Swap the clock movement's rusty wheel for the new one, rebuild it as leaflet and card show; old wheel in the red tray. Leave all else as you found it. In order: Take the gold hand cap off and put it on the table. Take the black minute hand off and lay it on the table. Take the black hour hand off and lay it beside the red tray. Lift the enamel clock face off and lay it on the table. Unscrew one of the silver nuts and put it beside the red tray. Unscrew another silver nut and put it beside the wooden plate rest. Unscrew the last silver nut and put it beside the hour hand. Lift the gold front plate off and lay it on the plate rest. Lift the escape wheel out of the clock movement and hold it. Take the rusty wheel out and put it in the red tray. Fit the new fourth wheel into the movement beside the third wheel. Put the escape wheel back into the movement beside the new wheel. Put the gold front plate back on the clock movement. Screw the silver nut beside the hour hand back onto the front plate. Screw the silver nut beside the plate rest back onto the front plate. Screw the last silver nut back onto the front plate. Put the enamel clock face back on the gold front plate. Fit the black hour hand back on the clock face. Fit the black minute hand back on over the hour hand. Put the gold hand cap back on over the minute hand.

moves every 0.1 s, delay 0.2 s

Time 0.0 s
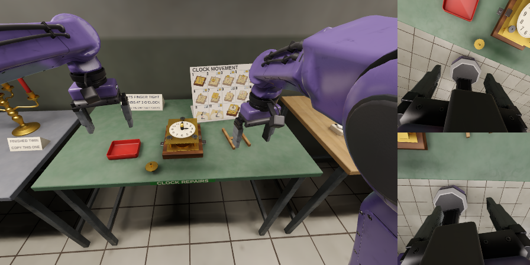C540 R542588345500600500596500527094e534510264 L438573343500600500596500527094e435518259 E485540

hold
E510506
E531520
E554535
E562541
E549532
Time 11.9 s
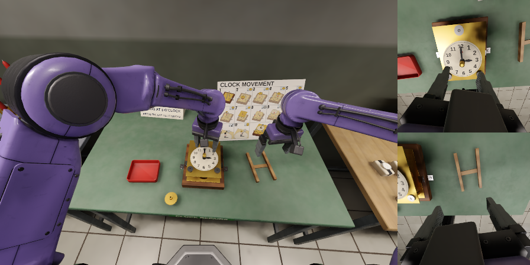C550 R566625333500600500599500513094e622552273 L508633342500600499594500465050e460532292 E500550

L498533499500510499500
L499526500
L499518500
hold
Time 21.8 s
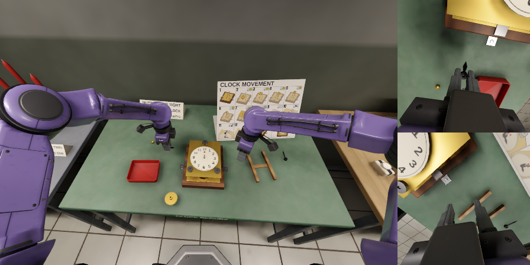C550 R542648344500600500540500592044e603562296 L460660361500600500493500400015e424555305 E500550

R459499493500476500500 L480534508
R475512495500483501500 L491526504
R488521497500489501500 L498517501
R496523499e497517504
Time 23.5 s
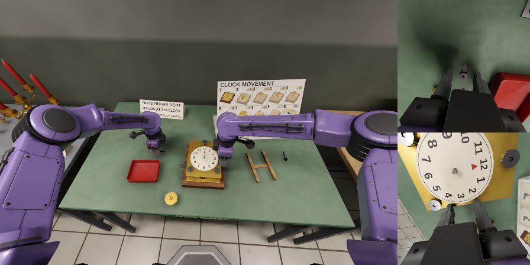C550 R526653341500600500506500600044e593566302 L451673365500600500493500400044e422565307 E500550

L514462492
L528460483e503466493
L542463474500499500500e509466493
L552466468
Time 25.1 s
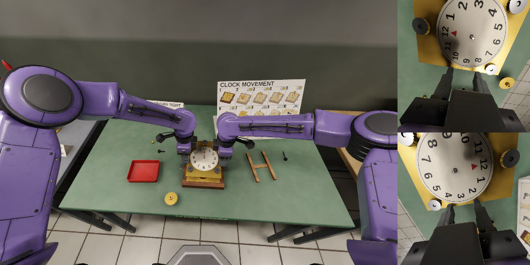C550 R526654341500600500506500600044e593566302 L488652343500600500494500400044e439543302 E500550

hold
hold
R497500500 L502501500
R495500500 L504500499
R493500500 L506500499
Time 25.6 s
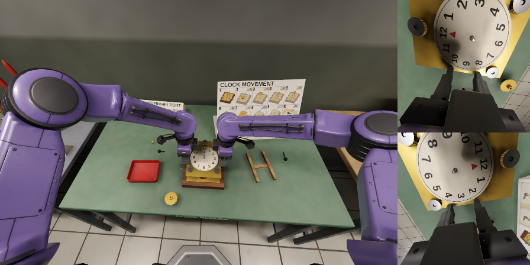C550 R526653341500600500506500600044e593566303 L488653343500600500494500400044e439544303 E500550

R494500500 L505500499
hold
R498499500 L502499500
R498492500 L502493500
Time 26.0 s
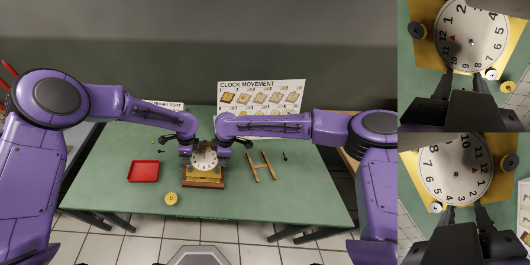C550 R524654341500600500506500600044e591566303 L489653343500600500494500400044e440544303 E500550

R498485500 L502485500e494494497
R498476500 L502476499
R498470499 L502469499
R499466499e505485495 L503466498
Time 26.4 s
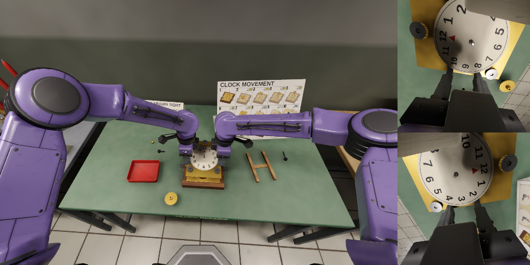C550 R524651341501600500506500600044e591564302 L489651343499600500494500400044e439542302 E500550

R501466497e508485493 L506466496
R511474490e517489489 L515475490
R521484483 L526485483
R533495474 L537495474
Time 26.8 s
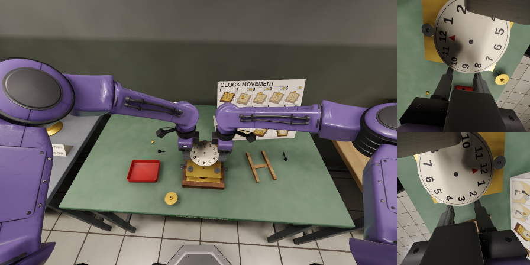C550 R525641341501600500506500600044e594559301 L490641343499600500494500400044e438536299 E500550

R540503469 L545502469
R544508466 L548507465
R544511465e543508466 L549511465
R544513465e542513463 L548513465
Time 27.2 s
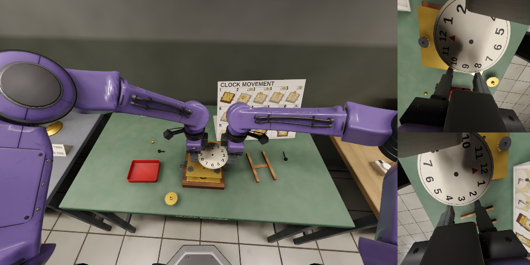C550 R535639333501600500506500600044e606558293 L501639335499600500494500400044e446534297 E500550

R543515465e542515459 L548515465
R543518466e539518457 L547518466
R541522467 L546522467500500499500e534518499
R538530469 L542529469e526529507
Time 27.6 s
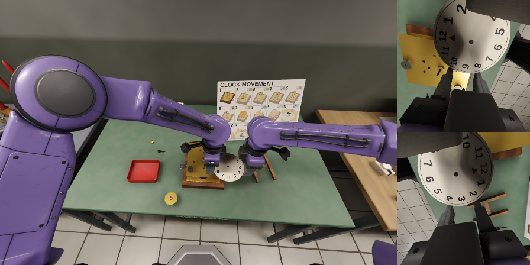C550 R550644323500600500506500600044e620562280 L515644325499600500494500400044e459536295 E500550

R534537472 L538536472e520541513
R530541475 L535541475e516548515
R528544477 L533543477e514553514
R522544481 L527543481e510555513
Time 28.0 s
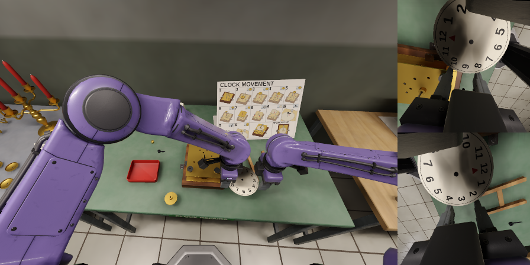C550 R562653313500600500506500600044e628569268 L528653315498600500494500400044e466547299 E500550

R515542486 L520542486e507551510
R507534491 L512534491e501542508
R502524496 L506525496e500530505
R500514498 L502514498e495518504
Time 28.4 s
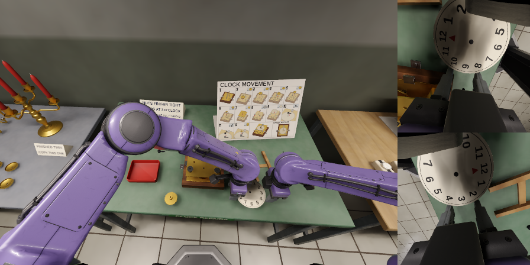C550 R570667308500600500506500600044e630574264 L535667310499600500494500400044e469564302 E500550

R501506499 L500506499e492511504
R503502499 L497502499e490509505
R505500499 L495500500e490507505
L495500501
